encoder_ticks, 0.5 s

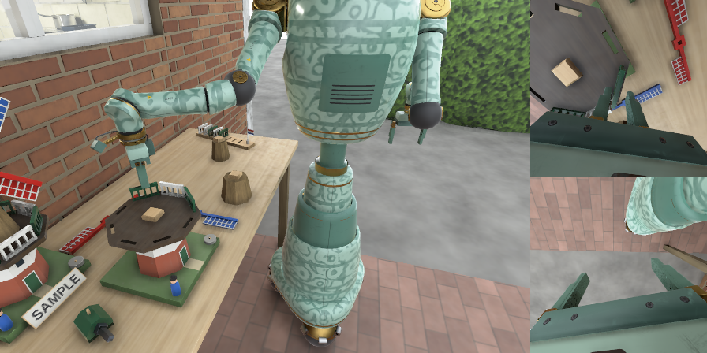R joints -37 -3 20 134 150 118 123, 133 -320 887, -1 0 -100, 0 100 0, 110. L joints -54 9 101 66 88 -109 -133, -340 581 965, 0 0 -100, 85 52 0, 26. Torso joints 476. Base. Camera -1034 208 1402, 86 4 -51, 4 -100 -1
1629,2010,2273,3568,3756,3391,3453,110,1431,2145,3199,2793,3053,810,540,26,476,0,0,2048

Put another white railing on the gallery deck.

1629,2010,2273,3568,3757,3391,3452,110,1475,2084,3156,3090,3129,653,875,26,476,0,0,2048
